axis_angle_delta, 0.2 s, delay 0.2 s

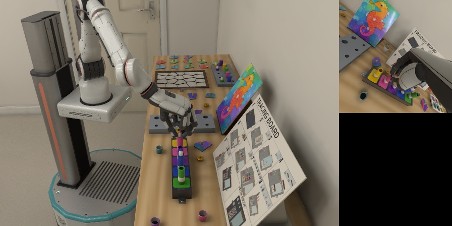R 597 -342 130, 11 -2 -99, 95 29 9, 10, tips 20 51 176, 34 80 178, 8 84 178, -14 60 83, -31 58 75. Base. Camera 833 -1225 766, -25 82 -52, 96 28 -2

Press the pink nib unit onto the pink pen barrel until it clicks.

position: 0.1 0.1 0.9; rotation: 0.20 0.95 -0.23 0.1; gripper: 3.0; thumb: 0.1 -1.0 0.1; index: 0.0 1.3 0.0; middle: 0.0 0.8 0.0; ring: 0.0 -0.4 0.7; little: 0.0 -0.2 0.7
base: 0.0 0.0 0.0
